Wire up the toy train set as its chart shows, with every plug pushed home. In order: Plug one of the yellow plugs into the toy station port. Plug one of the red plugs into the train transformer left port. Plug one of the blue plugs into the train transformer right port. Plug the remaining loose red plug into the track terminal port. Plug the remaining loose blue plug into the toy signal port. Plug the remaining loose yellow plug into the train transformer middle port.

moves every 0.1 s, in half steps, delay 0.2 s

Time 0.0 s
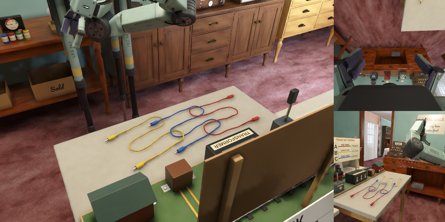C537 R426582449457588479544500410120e517575503

hold
B501502500
B503507500
B505513500
B508520500
B511526500
B513531500
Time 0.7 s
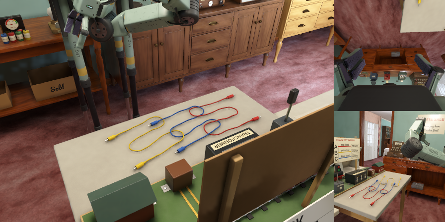C537 R430582449457588479544500410120e520575504

B515536500
B516539500
B517541500
B517541500
B517542500
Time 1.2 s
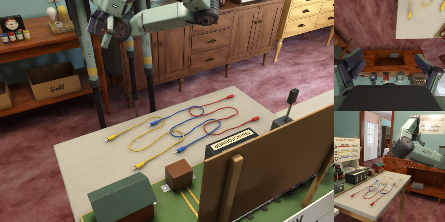C537 R449582450457588479544500410120e538575504

B516540500
B516539500
B515535500
B512530500
B510525500
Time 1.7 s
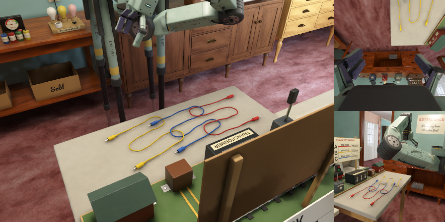C537 R473581451457588479544500410120e562575506

B508520500
B505513500
B503506500
hold
hold
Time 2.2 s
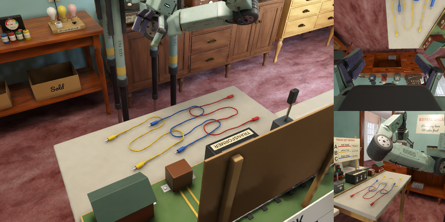C537 R484582452457588479544500410120e575575506

hold
hold
hold
R500510490505486497460
R500522476510468493460
R499540460514446488460
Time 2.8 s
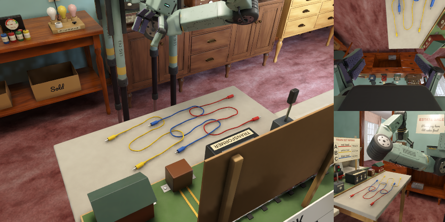C537 R484582452457588479544500410120e575575506

R501552448514428485460e471420503
R503562437514412488460e469450465
R502566431510404493460e474492426
R501568427506400501460e478518414
R498570426501396509460e478524421
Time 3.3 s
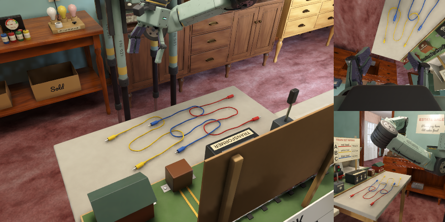C537 R485593441479594473584503446088e570561504

R498572426501396519468e481524436
R499576423499394527500e481516450
R498578419501390533500e480514456
R498576422503394537500e480520456
R498576422509394538500e478530450
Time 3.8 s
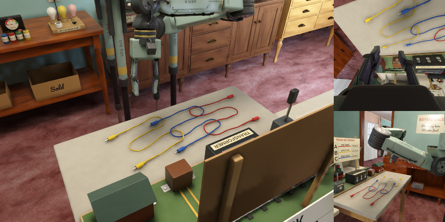C537 R484612421497595468592515537042e564565485

R496576423516394538500
R497574427525400534500
R497570432530404530500
R497562442530414523500e464528450
R496548455526434516500e465518459
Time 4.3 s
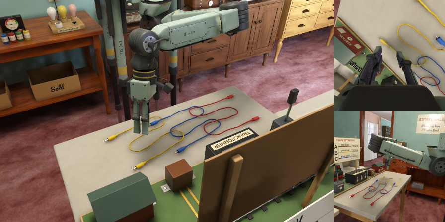C537 R484631401495597477516523596037e557573472

R498530468517456510500e476516472
R499520481511472505500
R499510491504484502500
R499506496501492502500
hold
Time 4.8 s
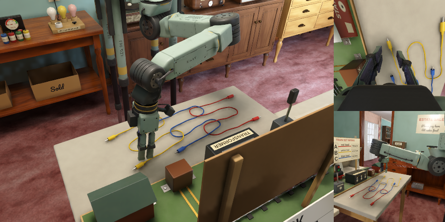C537 R483643390490599494461501592037e549579461

hold
R500500500500500500500
hold
R500502500500500500492
R498516501
R499534503
R499546503
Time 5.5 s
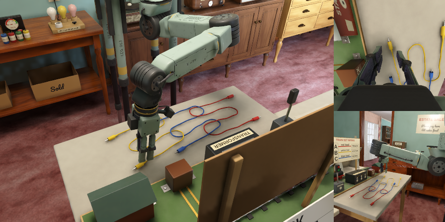C537 R483644389489599494458500591037e549579461

R501548502
R501538502
R500524500
R500514500
R500508500
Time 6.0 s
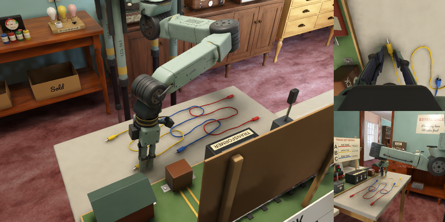C537 R483654389489599495458500591029e549584460

hold
hold
R500502500503498501470
hold
hold
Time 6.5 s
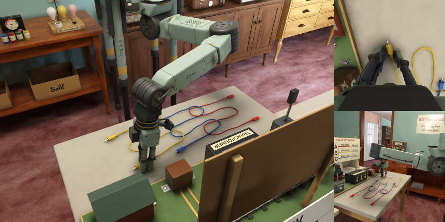C537 R483656389489599494458501591029e549585460

hold
hold
hold
hold
hold
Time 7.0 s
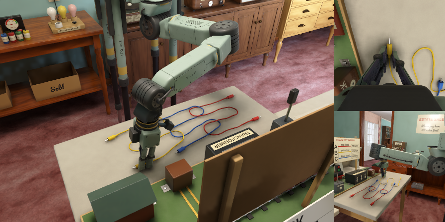C537 R483656389489599495457500590012e549585460

hold
hold
R500480500
R500458500497506499500
R494440499491528497500
R488438496483552492500
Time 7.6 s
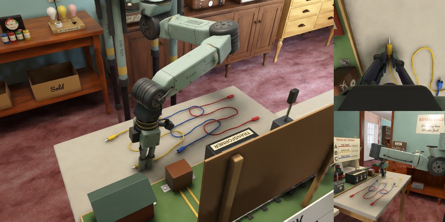C537 R483655390489599495457499590011e549584460

R481448493474574486500
R477466494470590481500
R477478494470596477500
R477482494472596476500
R477482494474600472500
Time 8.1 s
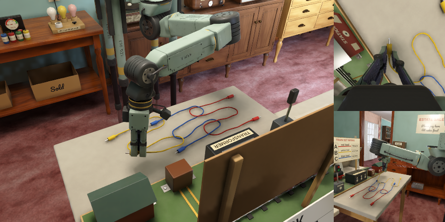C537 R480641389492598482509518598011e549577462

R478486493478598467500
R477490491481600465500
R476492490483600464500
R478494489487598463500
R479496490489598462500
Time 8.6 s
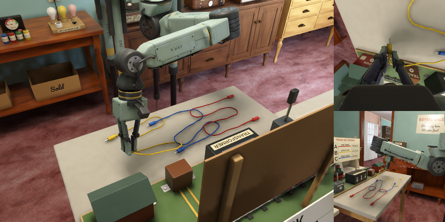C537 R474637387495594466586521547011e548574462

R479498487491598462500
R479500487493598461500
R481500486495600460500
R481502486497600461500
R482504484500598461500
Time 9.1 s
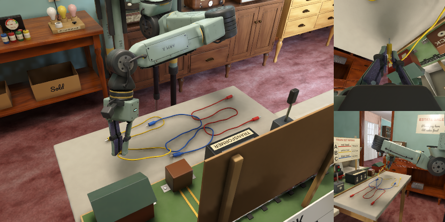C537 R468636384494592462590489459011e544572460

R485506481502600460500
R485506478505600461500
R486506476510600462500
R489510473513600462500
R491512472517600464500
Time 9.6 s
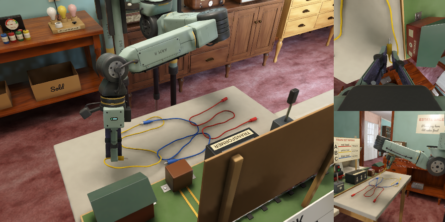C537 R463637379495595468516469406011e537573454

R493512471518598469500
R491512470520594472500
R497522471518576480500
R503530472513558487500
R507530478505530494500
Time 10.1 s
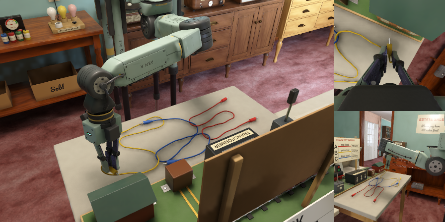C537 R461640372503599484429491430011e522577446

R505520487501510497500
R504512492
R502508496
hold
hold
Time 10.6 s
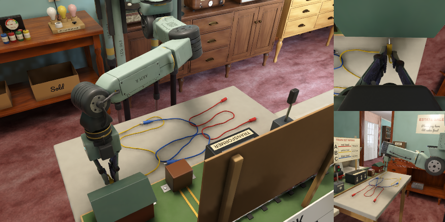C537 R462647367506599490413500451011e516582443

hold
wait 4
R501502497
R503504493
R504504492
R504500492
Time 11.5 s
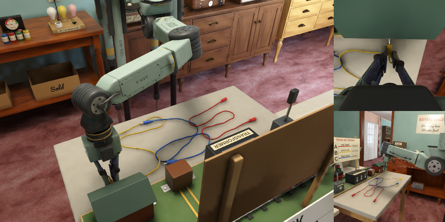C537 R462647366506599490413500451011e516582442

R504500492
R504500492
R505500489
R505500489
R505500489
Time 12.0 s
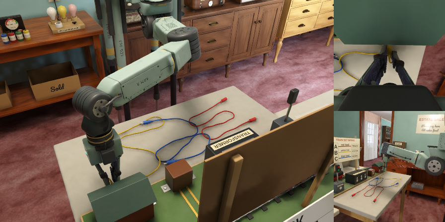C537 R463648364506599490413500451011e515583442

R503502493
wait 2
R507502488
R511502481
R511502481
R510502479
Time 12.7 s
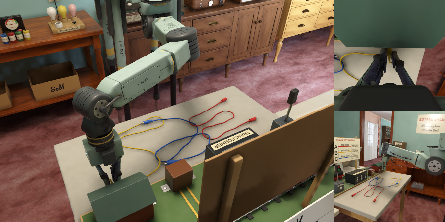C537 R464647363506599490413500451011e514583442

hold
hold
R503502493
R500502500
R498502501
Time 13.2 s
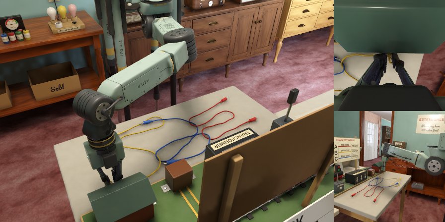C537 R465647361506599491413501451011e512584441

hold
hold
hold
R500502500500500500511
hold
hold
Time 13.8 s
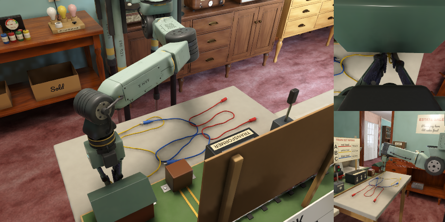C537 R465647361506599489413500451011e513583441

hold
hold
hold
R499480506500500500515
R501462516498498501500
R523454540491486504500
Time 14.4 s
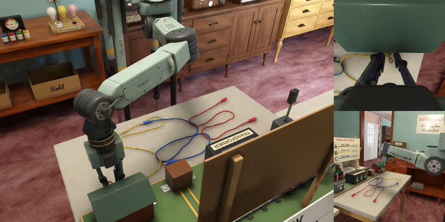C537 R465648361506599489413500451023e513583442

R549464566486472507500
R573474586481462511500
R578486594479458512500
R583492598480458513500e625478599
R583494598484458516500
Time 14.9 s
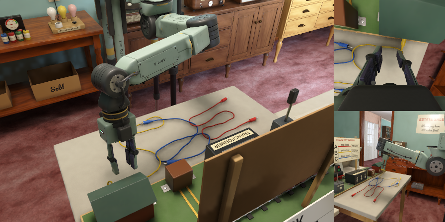C537 R473638374504598480423490437038e533574452

R587496600488456515500
R586496601492454513500
R586498601495454511500
R586500601500456510500
R586500599501456509500
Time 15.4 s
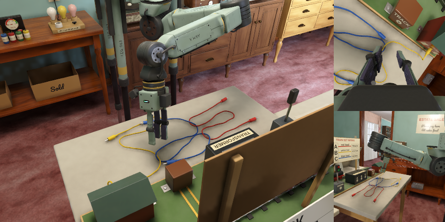C537 R495636400503594466455471416038e561569479

R587500600503454508500
R586502599506454508500
R585504600508456509500
R586508601510454508500
R586510601513454508500
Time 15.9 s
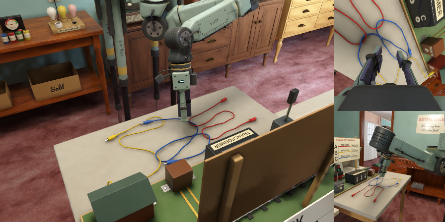C537 R518636426509595469494469405038e574566511

R585512600517454508500
R586516601522454507500
R582518599524454508500
R581520598526454506500
R571518583524460503500
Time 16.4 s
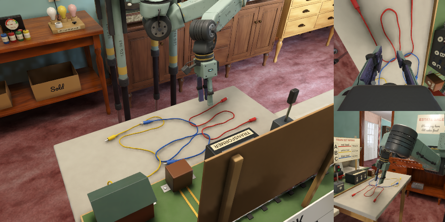C537 R540639453512598485535481408038e575567541

R556514568520468501500e494514541
R536508543513480501500e502530525
R522506526508488502500e505528514
R515502514506492498500e503514505
R507502507e501504502
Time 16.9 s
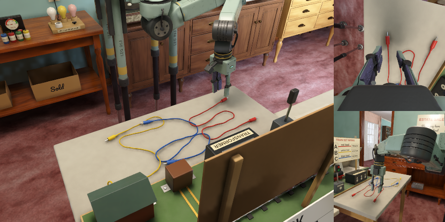C537 R556643472509599505562498422038e572570556

hold
R501500502
hold
R500500500
R500504500500500500485
R500518500
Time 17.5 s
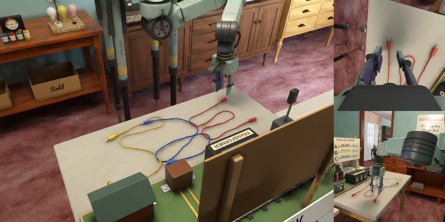C537 R558643474510599508565500424038e572571557

R500534500501498502500
R498546501
R500548500
R500536500
R500522500
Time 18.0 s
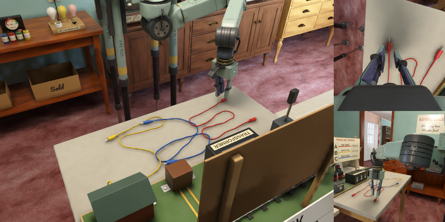C537 R558650474509599509566501425023e573574556

R500514500
R500508500
hold
hold
R500502500500500500477
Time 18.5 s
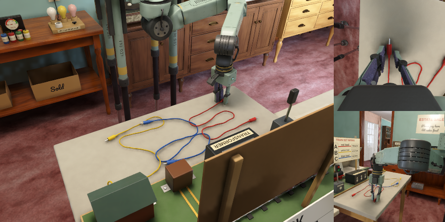C537 R558656474509599509566501425023e574577555

hold
hold
hold
R500500500
hold
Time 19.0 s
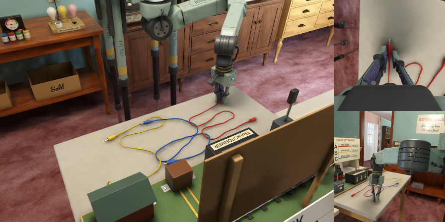C537 R558656475509599509566501425012e574577555

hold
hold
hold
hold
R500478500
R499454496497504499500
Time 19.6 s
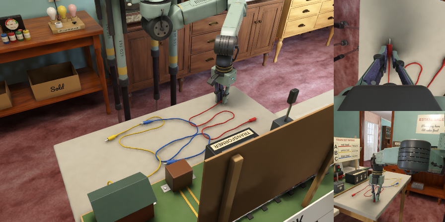C537 R558656475509599509566501425011e574577555

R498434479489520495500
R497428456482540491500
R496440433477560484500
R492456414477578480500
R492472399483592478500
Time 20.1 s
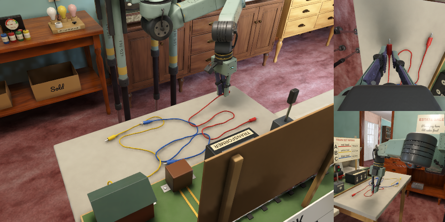C537 R558642468515599497549490414013e573573557

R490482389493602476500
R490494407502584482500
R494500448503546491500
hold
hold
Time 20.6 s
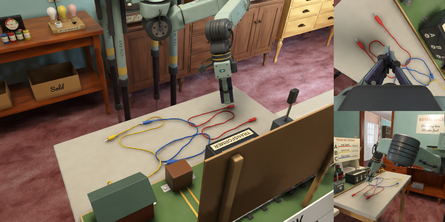C537 R555636444520595475473481406000e576574544

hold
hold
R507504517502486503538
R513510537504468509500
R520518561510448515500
